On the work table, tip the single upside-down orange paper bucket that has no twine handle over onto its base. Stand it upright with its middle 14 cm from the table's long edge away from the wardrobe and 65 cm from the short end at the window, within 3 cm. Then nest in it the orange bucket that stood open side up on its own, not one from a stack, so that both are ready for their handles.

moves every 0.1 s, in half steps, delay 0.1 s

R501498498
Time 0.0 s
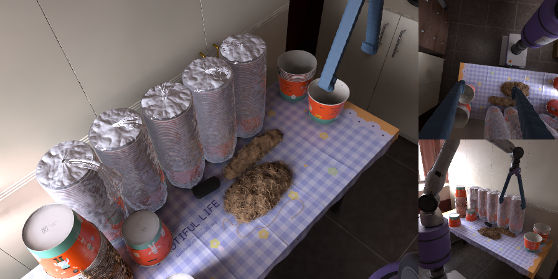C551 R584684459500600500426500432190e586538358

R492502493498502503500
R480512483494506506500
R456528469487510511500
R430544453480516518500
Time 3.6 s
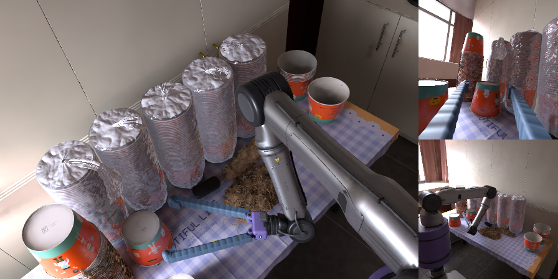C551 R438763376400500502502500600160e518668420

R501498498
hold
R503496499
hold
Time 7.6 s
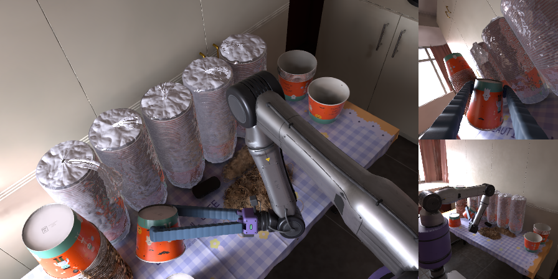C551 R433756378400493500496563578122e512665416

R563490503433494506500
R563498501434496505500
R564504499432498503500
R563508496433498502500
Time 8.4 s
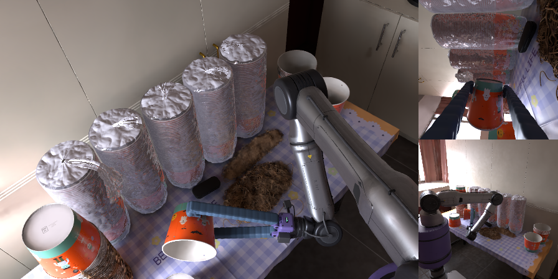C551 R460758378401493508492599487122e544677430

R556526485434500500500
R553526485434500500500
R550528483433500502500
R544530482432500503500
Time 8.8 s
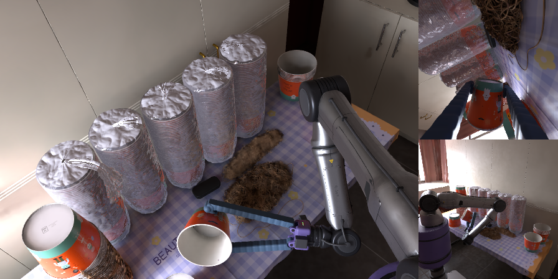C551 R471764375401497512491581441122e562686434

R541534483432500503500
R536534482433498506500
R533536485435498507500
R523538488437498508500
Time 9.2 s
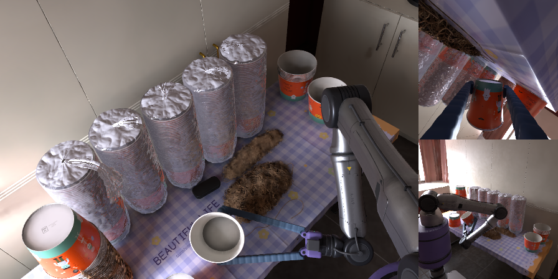C551 R480772371401500514487541410122e579696434

R517536491440496506500
R510528495456496504500
R507516497473498502500
R501508498487498502500
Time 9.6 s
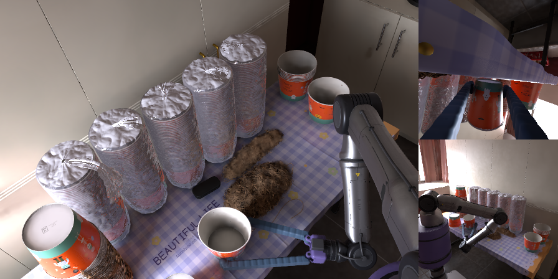C551 R483780369401499513487502401122e589704432

R500500500496498500500
R500496500499500497500
R501496498
hold
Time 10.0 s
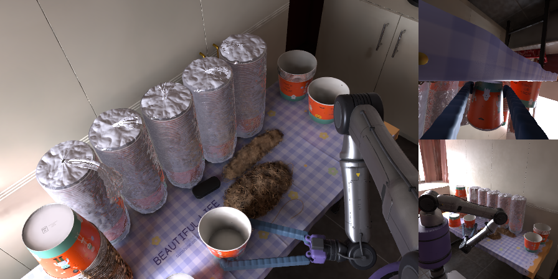C551 R483780369401500513487500401122e589703433

R500498500
R498502499
R497508501
R497516501499500502500
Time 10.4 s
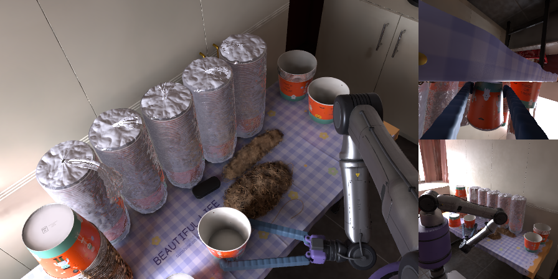C551 R483781369401500513487500401122e588703433

R496520500497500501500
R496516500
R498508499500500500503
R500502500500500500500
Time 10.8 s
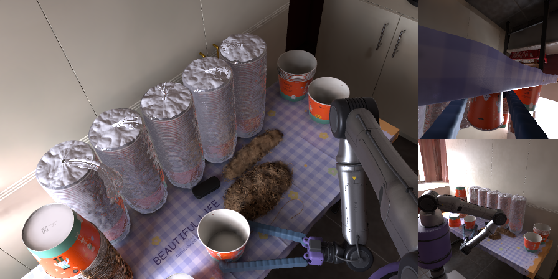C551 R482785370401500512488499401123e586707432

R500498500500500500529
hold
R501498498
hold
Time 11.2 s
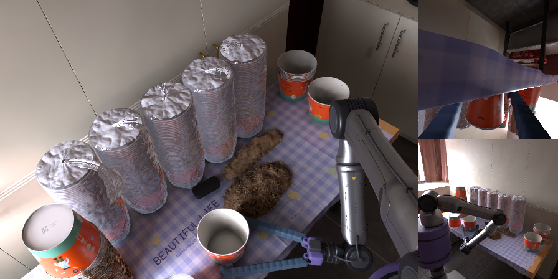C551 R482785370401499512488499401154e586707432

hold
hold
R508492498500498500500
R519486495502492501510
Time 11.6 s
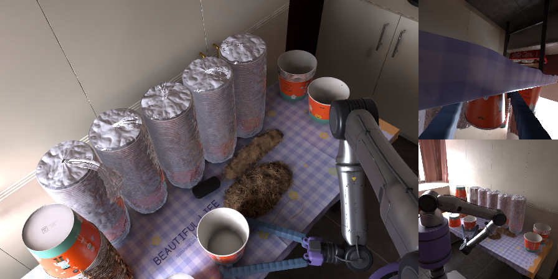C551 R482785369401500512488499401154e587707432

R542474493506484501500
R562462491512478503510
R585452498518472501500
R596450504521468501500
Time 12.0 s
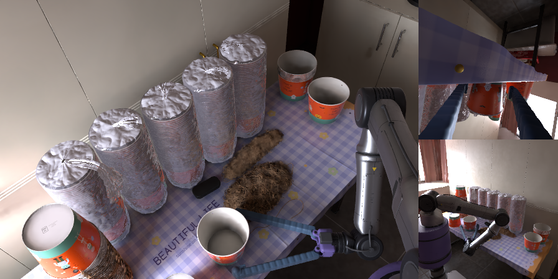C551 R492779368400497501498505400166e603699433

R601450519523468500500
R600454532526468499500
R597456552529470499500
R596460570531470500500
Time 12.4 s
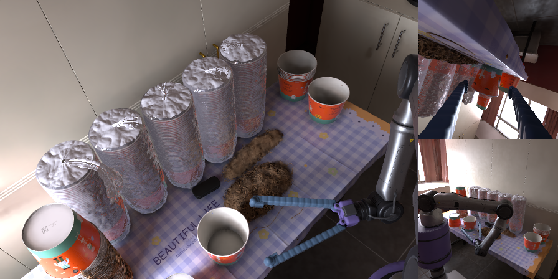C551 R513769374402500481519522404166e626672432

R591464585529470499500
R585466596527472498500
R579468602525474497500
R574468606526476495500
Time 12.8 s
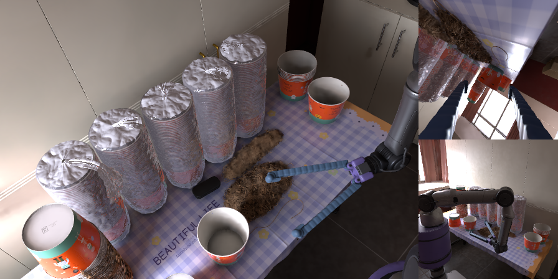C551 R532762393408508461539540417166e628647430

R570470608526478492500
R567468609527478491503
R565470612529480487500
R563470613530480485505
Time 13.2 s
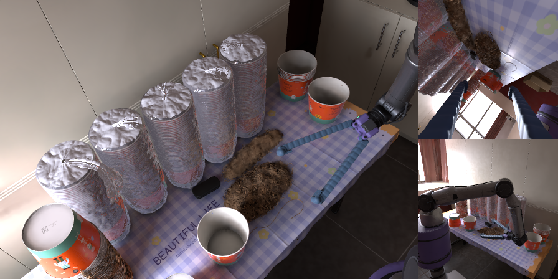C551 R547756416418524448556552435169e623633429

R563470613532482482500
R562474614533482480504
R562472614534484479500
R560474618536484475505
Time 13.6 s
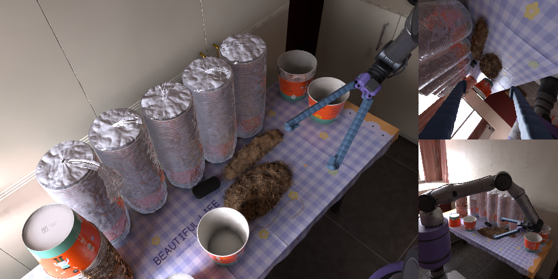C551 R562750444432550446573555460177e616620427

R560474618537484473500
R557474619537484473505
R556478620538484472500
R555480622538484472503
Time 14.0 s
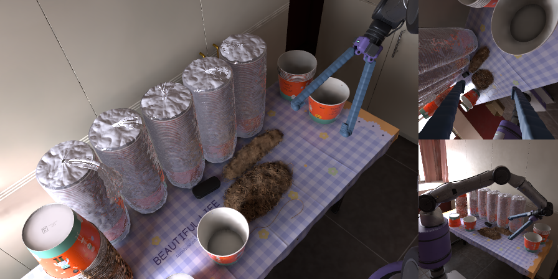C551 R574746469451574455587547484187e610611425

R554480624541482471500
R553484625544482470500
R550490626545480469500
R547500627546476467500
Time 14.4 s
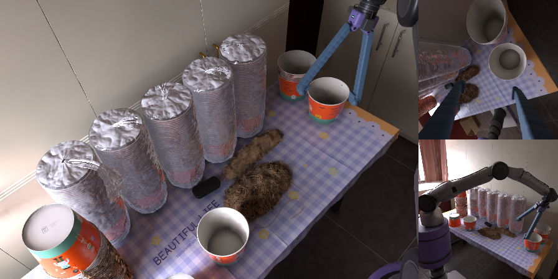C551 R584744492470591471594533504190e604606424

R539514617544470466500
R528520596540466468500
R517516561530470474500
R507510530520478482500
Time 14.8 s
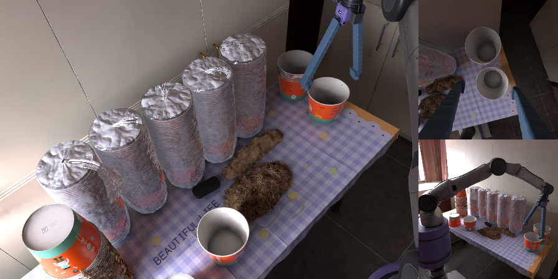C551 R592747514493600494595508532190e595600422

R503504511511488490500
R501496503
R500498500
hold
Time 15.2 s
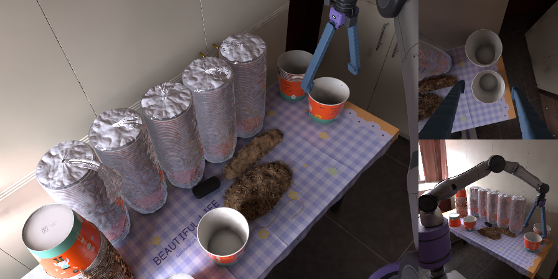C551 R592748517500600499592500539190e590596420

hold
hold
R501508498
R501522498
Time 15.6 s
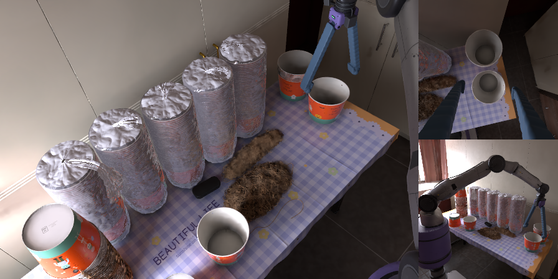C551 R592749517500600500592500539190e590596420

R503544499
R501560498503500499500
R500558500
R500542500
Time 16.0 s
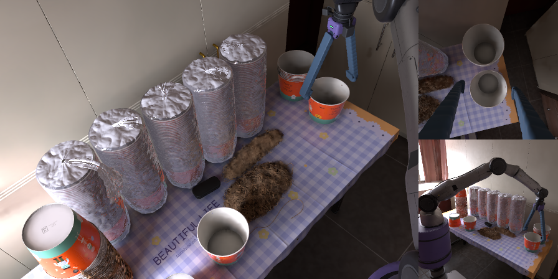C551 R592760517500600500592500539190e590600422

R502526501
R501512498
R501502498
hold
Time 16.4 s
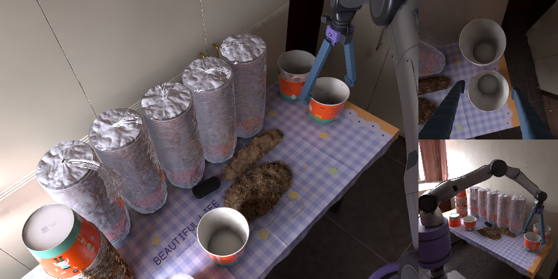C551 R592765517500600500592500539190e590603423

hold
R501496498500500500493
hold
hold
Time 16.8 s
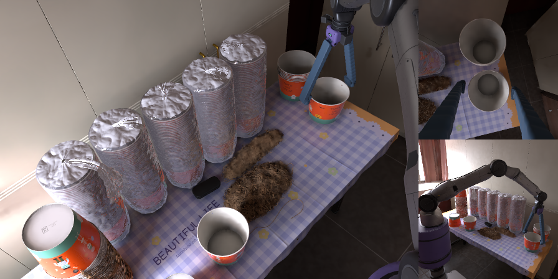C551 R592765517500600500592500539183e590603423

hold
R501496498500500500468
hold
hold
